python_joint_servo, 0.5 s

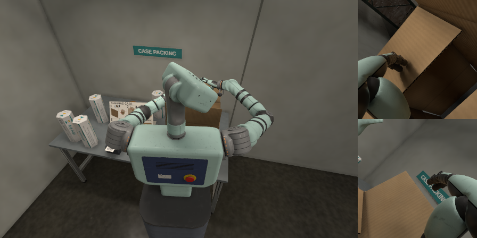R joints 57 56 -40 85 116 -42 -20, 597 -157 564, 35 45 -82, 51 65 57, 81, tips 13 -31 88, 18 110 90, 4 111 91. L joints 68 12 -46 65 110 -91 -19, 473 -90 430, 1 0 -100, 16 99 0, 81, tips 13 31 88, 18 -110 90, 3 -110 91. Torso joints 449. Base. Camera -443 -38 1157, 77 5 -64, 6 -100 0
right.servo_j([0.992, 0.972, -0.705, 1.485, 2.026, -0.735, -0.347])
right.gripper.move(0.081)
right.move_thumb(0.013, -0.031, 0.088)
right.move_index(0.018, 0.110, 0.090)
right.move_middle(0.004, 0.111, 0.091)
left.servo_j([1.182, 0.211, -0.798, 1.141, 1.918, -1.594, -0.323])
left.gripper.move(0.081)
left.move_thumb(0.013, 0.031, 0.088)
left.move_index(0.018, -0.110, 0.090)
left.move_middle(0.003, -0.110, 0.091)
torso.move(0.449)
base.move(0.000, 0.000, 0.000)

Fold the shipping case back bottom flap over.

right.servo_j([1.254, 1.027, -0.896, 1.419, 1.564, -0.600, 0.235])
left.servo_j([1.178, 0.210, -0.798, 1.137, 1.917, -1.592, -0.329])
left.move_middle(0.004, -0.106, 0.093)
